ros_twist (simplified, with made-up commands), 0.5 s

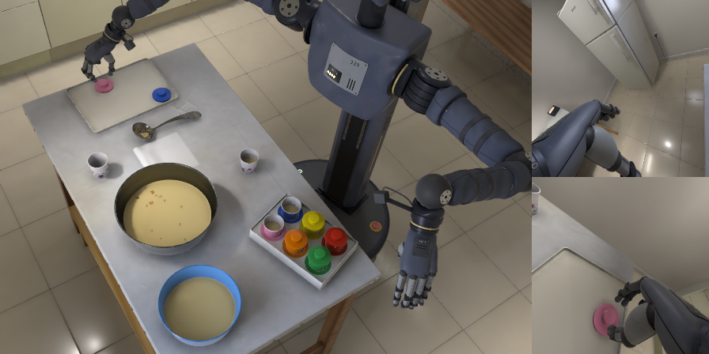R 438 -712 59, 0 1 -100, 93 -36 0, 41, tips 15 19 125, 24 74 126, 6 75 126, -10 40 66, -22 39 59. L 539 472 336, 0 0 -100, -85 -52 0, 96, tips 15 12 123, 21 -106 124, 4 -106 125, -13 -107 122, -28 -104 102. Base. Camera 1254 585 1522, -48 -34 -80, -66 75 8

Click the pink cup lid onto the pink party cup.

right_twist: {linear: {x: -0.001, y: 0.000, z: -0.057}, angular: {x: 0.00, y: 0.00, z: 0.00}}
right_gripper: {position: 0.029}
right_thumb: {thumb_x: 0.000, thumb_y: 0.012, thumb_z: 0.000}
right_index: {index_x: 0.000, index_y: -0.014, index_z: 0.000}
right_middle: {middle_x: 0.000, middle_y: -0.011, middle_z: 0.000}
right_ring: {ring_x: 0.000, ring_y: 0.000, ring_z: 0.000}
right_little: {little_x: 0.000, little_y: 0.000, little_z: 0.000}
left_twist: {linear: {x: 0.000, y: 0.000, z: 0.000}, angular: {x: 0.00, y: 0.00, z: 0.00}}
left_gripper: {position: 0.096}
left_thumb: {thumb_x: 0.000, thumb_y: 0.000, thumb_z: 0.000}
left_index: {index_x: 0.000, index_y: 0.000, index_z: 0.000}
left_middle: {middle_x: 0.000, middle_y: 0.000, middle_z: 0.000}
left_ring: {ring_x: 0.000, ring_y: 0.000, ring_z: 0.000}
left_little: {little_x: 0.000, little_y: 0.000, little_z: 0.000}
cmd_vel: {linear: {x: 0.000, y: 0.000}, angular: {z: 0.000}}
